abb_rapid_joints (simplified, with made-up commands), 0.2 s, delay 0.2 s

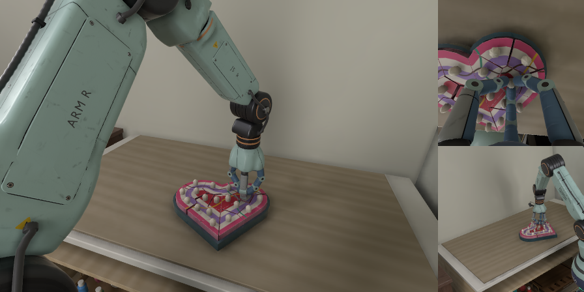R joints 87 33 101 19 44 85, 13 -524 57, 3 -5 -100, -100 9 -4, 8, tips 0 -12 143, 11 6 143, -10 6 143. Torso joints 163. Base. Camera -280 -14 452, 55 -73 -40, -79 -61 2
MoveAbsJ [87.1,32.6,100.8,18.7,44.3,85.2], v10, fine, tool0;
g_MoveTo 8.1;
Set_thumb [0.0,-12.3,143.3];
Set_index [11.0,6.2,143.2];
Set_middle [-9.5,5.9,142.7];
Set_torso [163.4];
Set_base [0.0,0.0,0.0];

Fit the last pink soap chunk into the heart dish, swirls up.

MoveAbsJ [87.1,32.8,100.9,18.7,44.0,85.1], v10, fine, tool0;
g_MoveTo 0.0;
Set_thumb [0.0,-7.8,141.3];
Set_index [4.4,3.2,139.7];
Set_middle [-3.5,2.9,139.7];
